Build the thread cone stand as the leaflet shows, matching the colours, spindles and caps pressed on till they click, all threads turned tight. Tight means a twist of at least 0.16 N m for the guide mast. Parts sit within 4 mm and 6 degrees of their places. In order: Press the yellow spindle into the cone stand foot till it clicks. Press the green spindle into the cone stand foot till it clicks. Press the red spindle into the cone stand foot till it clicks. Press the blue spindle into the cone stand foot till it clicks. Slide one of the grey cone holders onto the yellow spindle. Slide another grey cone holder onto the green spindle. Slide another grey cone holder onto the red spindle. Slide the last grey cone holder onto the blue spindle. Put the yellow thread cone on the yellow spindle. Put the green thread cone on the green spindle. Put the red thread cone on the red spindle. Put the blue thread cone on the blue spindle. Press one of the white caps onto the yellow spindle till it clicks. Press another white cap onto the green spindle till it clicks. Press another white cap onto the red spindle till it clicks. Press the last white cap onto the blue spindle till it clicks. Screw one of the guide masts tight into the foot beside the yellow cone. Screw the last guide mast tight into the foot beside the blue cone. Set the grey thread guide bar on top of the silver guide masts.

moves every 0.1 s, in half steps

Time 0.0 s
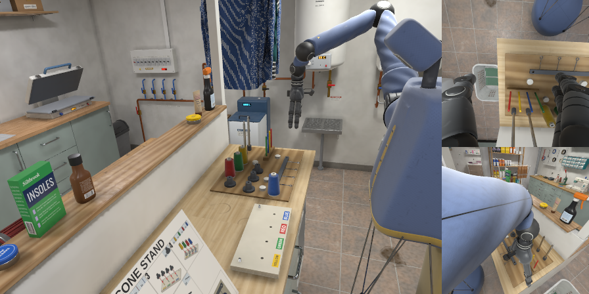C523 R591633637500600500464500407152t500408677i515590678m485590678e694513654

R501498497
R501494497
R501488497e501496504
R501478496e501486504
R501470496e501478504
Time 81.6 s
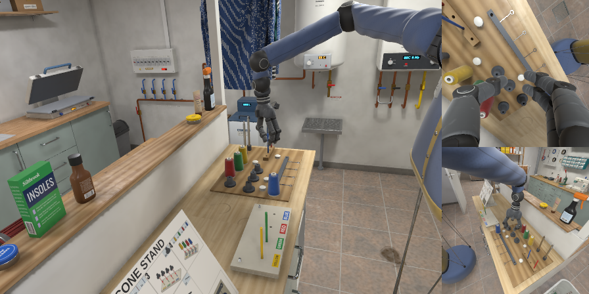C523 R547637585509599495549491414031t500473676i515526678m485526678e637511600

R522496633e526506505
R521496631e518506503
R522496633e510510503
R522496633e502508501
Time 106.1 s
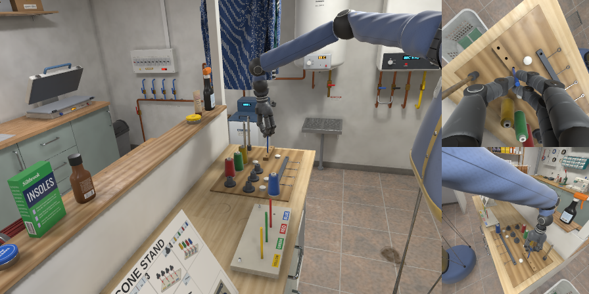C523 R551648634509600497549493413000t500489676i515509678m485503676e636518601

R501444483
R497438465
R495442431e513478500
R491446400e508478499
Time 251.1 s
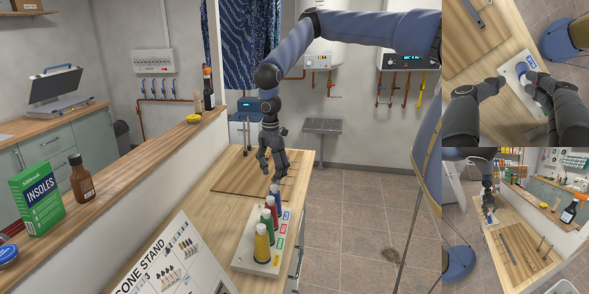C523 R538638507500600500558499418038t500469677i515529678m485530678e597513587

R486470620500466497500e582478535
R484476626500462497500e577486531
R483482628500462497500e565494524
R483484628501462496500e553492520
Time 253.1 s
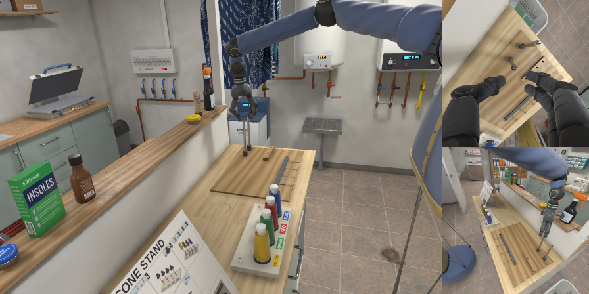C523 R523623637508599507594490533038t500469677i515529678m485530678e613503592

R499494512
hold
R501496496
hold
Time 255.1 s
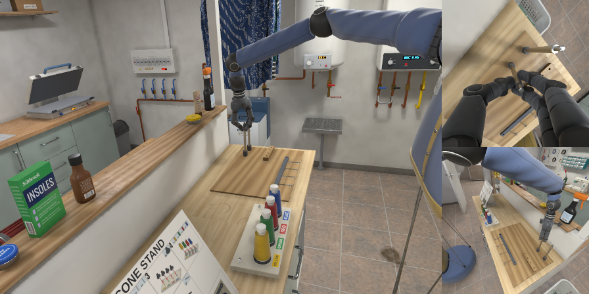C523 R521640639508599509593489535000t500489675i515513678m485502674e609514592

Rt500516493i500482493
Rt500515493m500495498
hold
R501494496i500482492
R501490496
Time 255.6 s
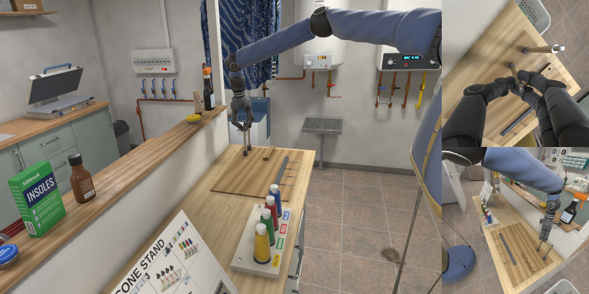C523 R521640639508599509593489535000t500489675i515513679m485501674e609514592

R502484497
R502474497
R502462494
R501452488500498500500
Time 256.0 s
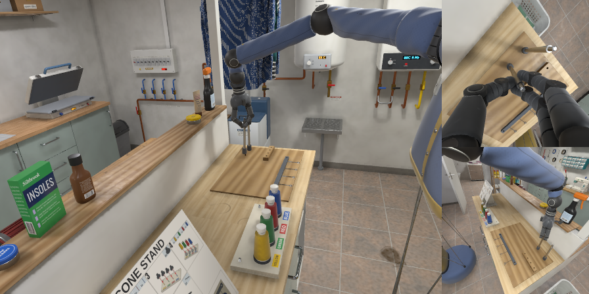C523 R521636638508599509593489535000t500489675i515513679m485501674e610511592

R500452470500490500500
R498456446500480500500
R496468416498470499500
R491476393498460499500
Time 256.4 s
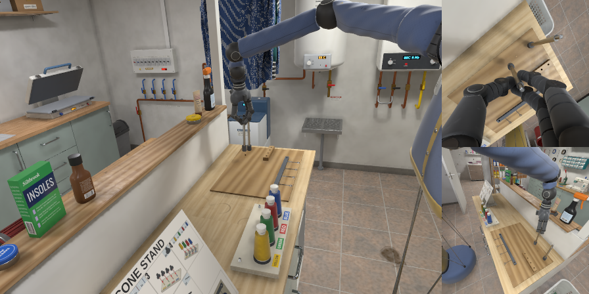C523 R520628628507599510587489548000t500489675i515513678m485501674e615506593

R490486367498452499500e508480499
R489490349498444499500e502480497
R489496333498438499500i500481492e492484494
R488500328498436499500e482488491
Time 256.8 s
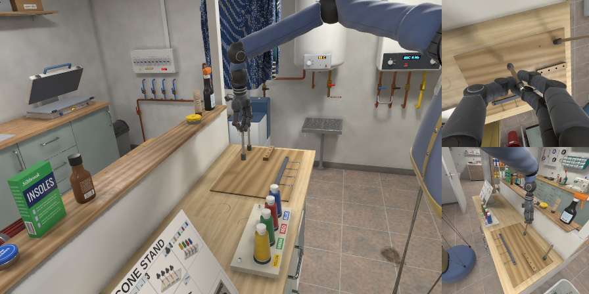C523 R517626593502599513557488581000t500489675i515513679m485501674e616501593

R486502326497436500500e468488486
R486500326497436500500e459488481
R488500325497436498500e450488477
R488500325497436498500e439492471
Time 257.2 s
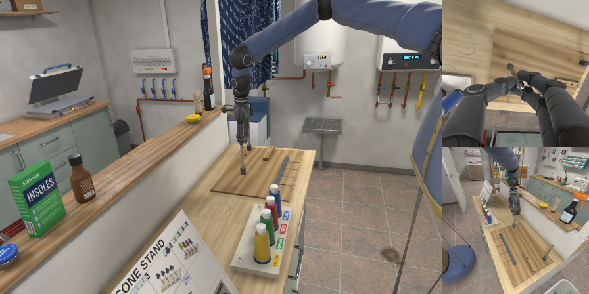C523 R514627558496599513514488598000t500489675i515513679m485501674e608497589

R485500325497434500500e433492466
R485500325497434500500e426488459
R487502325496436499500e419490451
R488502325497436498500
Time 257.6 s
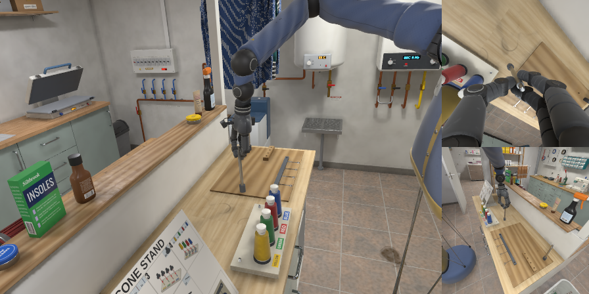C523 R511628522491599509468489594000t500489675i515513679m485501674e591493579

R486500326498434499500
R485500325497434500500
R486502326497436500500e408500425
R486500326497436500500t500514494i500480491e407496414
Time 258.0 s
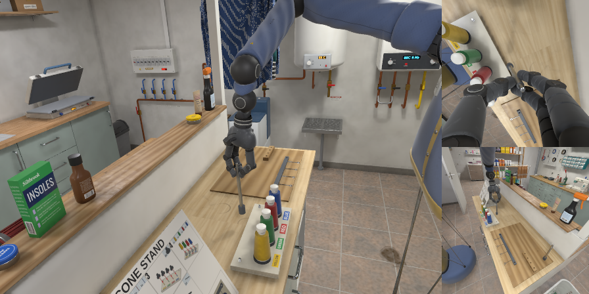C523 R509628490489599505432489573000t500489675i515513679m485501674e571492564

R485498331497438500500e412498411
R489500343497442500500e421500409
R491500383498456499500e442478418
R493498420497472500500e462424408
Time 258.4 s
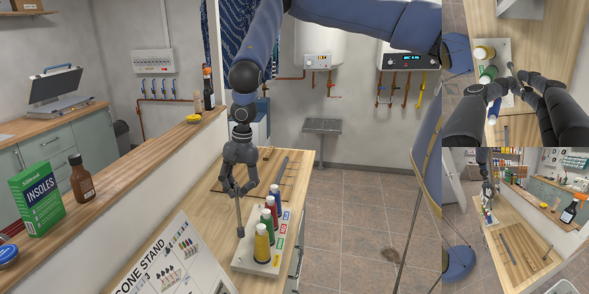C523 R506629457488599500408489538000t500489676i515512679m485501674e553488543

R496498442497478500500e473388387
R496496446499480502500e476380369
R495496444500480500500e481392357
R494494442498480499500e488402350
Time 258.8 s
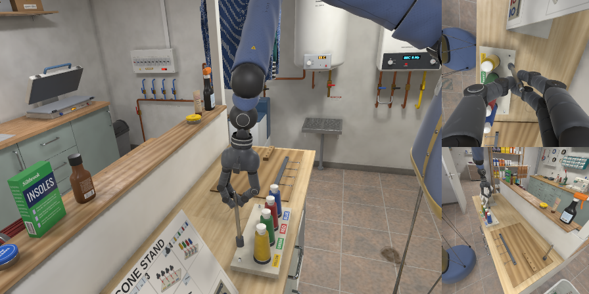C523 R505629445488599498403489524000t500489676i515512679m485501674e547464514

R494496452497482500500e496428374
R495496466497486500500e499456412
R498498483e498482453
R501502496
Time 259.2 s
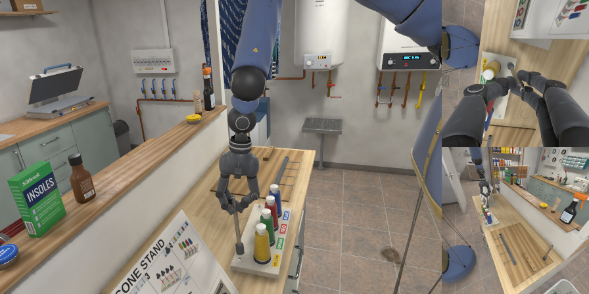C523 R504629439489599496402490516000t500489676i515512679m485501674e547453493

R501504498
R501504498
R501502496
hold
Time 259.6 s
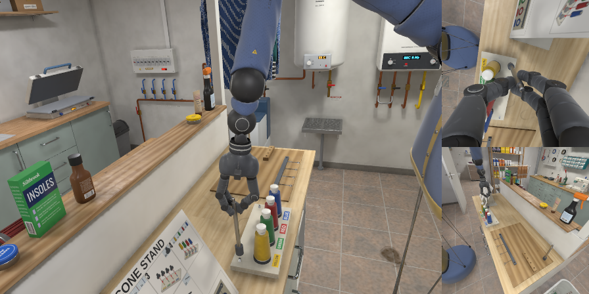C523 R504630439489599496402490516000t500489676i515512679m485501674e546454493

R502500497
R502500497
hold
hold
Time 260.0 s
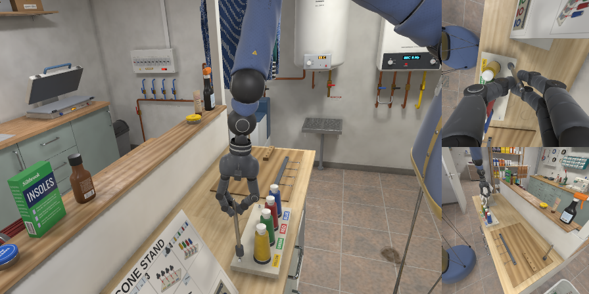C523 R504631439489599496402490516000t500489676i515512679m485501674e546454493

R501498498
Ri500479490m500495498
hold
R503498500
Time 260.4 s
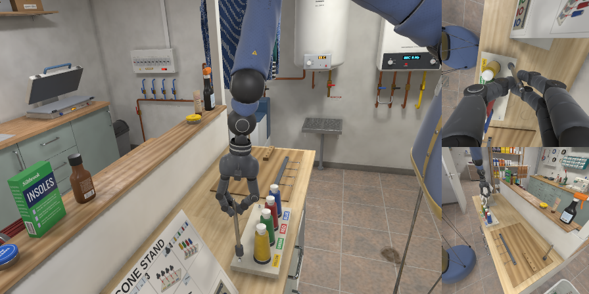C523 R504631439489599496402490516000t500489676i515512678m485501674e546454493

hold
hold
R502498494502498501500
R506502489502498504500
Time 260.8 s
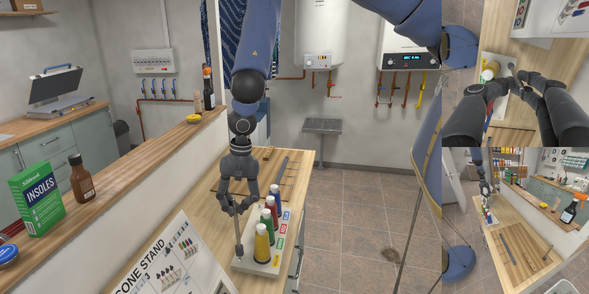C523 R504631439488599496402489515000t500489676i515512678m485501674e546454493

R511506486501500508500e493504482
R510510487e492508484
R503510492e492512494
R502510497502500501500e490518503
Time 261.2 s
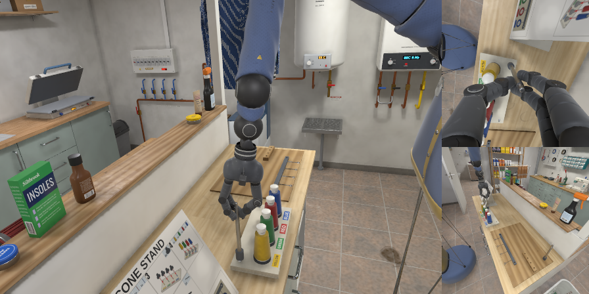C523 R505634438485599497402486516000t500489676i515512678m485501674e545455490

R501510498e489518504
R501510498e490522513
R501510498e490524520
Re494520518
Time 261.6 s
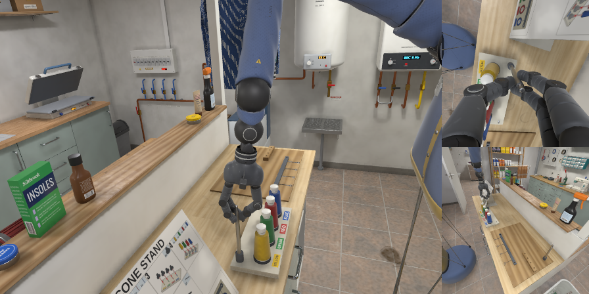C523 R505636438485599497402485515000t500489676i515512678m485501674e543458492

hold
hold
hold
R504502495500522500500e490532533
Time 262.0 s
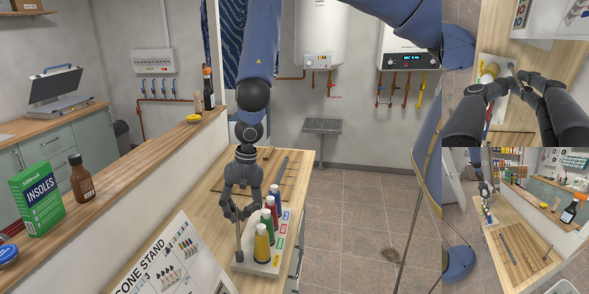C523 R505636438484599497402485515000t500489676i515512678m485501674e543459493

R503502492500546500500e483562562
R503502492500570500500e479582567
R503502492500586500500e479568531
R504500491503594500500
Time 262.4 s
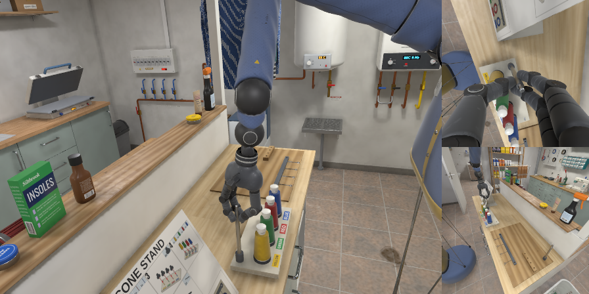C523 R505636437485599504424486564000t500489676i515512678m485501674e540471504

R503500490503596500500
R503502490502598501500
R502502491502602501500e480538490
R502500491501604498500e481538488
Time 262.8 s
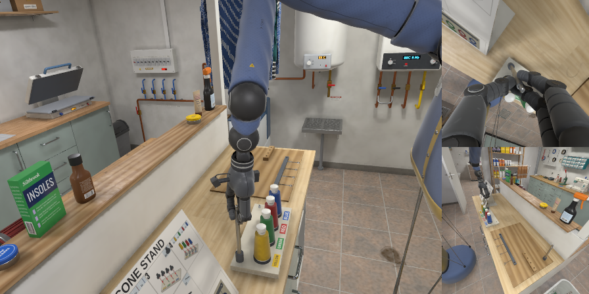C523 R505636436492599513485486598000t500490675i515512678m485501674e536477501

R502502491501606498500e482542497
R500502490501608498500e485548506
R500502493502612501500e488552519
R500502493502614501500
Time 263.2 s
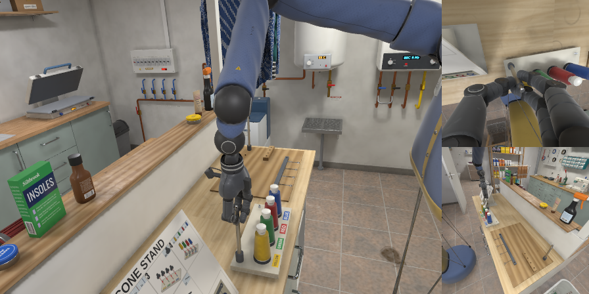C523 R504636435504599515559486579000t500489676i515512678m485501674e533486502

R499502494501614498500
R499502494500616497500e499560544
R499502494500616500500
R501502496500614500500
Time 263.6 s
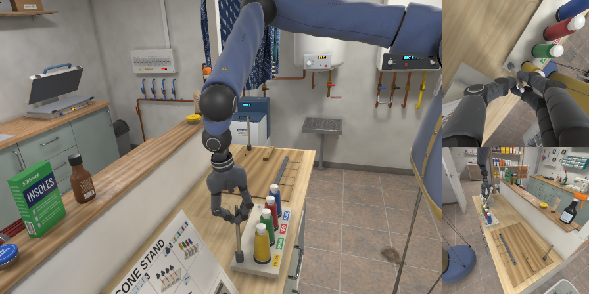C523 R503636436513599508597486520000t500489676i515512678m485501674e534497512

R501502496500612500500
R502502497501612498500e518558566
R502502497501608498500
R502502497498606499500
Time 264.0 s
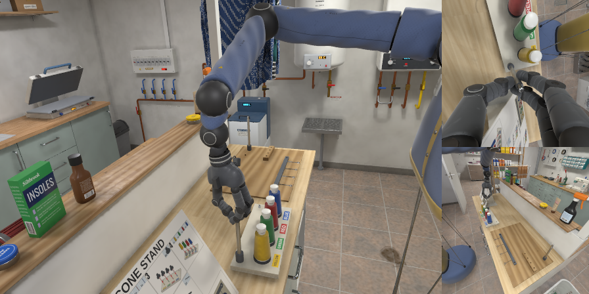C523 R502636437515599497582486444000t500488676i515511678m485500674e537508525

R504502498497604500500e529554565
R504502498500602500500
R505502496500600500500
R505502496500600500500
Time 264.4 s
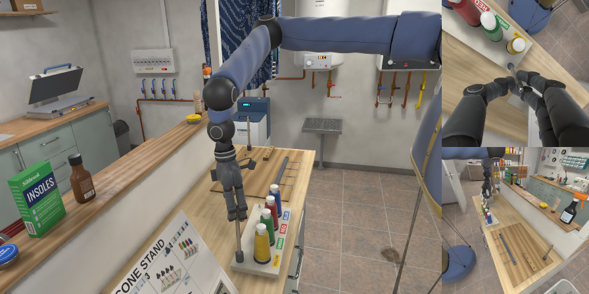C523 R502636438507599487515486402000t500488676i515510678m485500674e543517538

R507502498498600499500e528542546
R507502498498600499500
R508502496499598502500
R508502496499596502500
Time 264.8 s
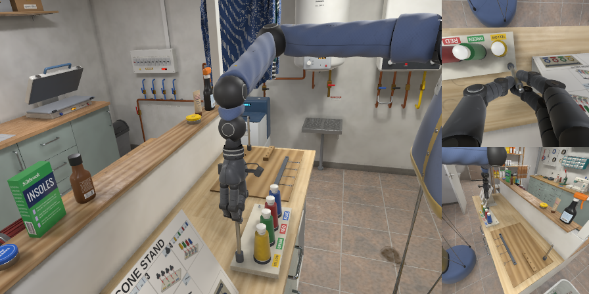C523 R503636439496599485447485416000t500488676i515510678m485500674e548525545

R508502493500592500500e506522509
R508502493500592500500e500516500
R508502493500590500500e496516495
R508502493500590500500
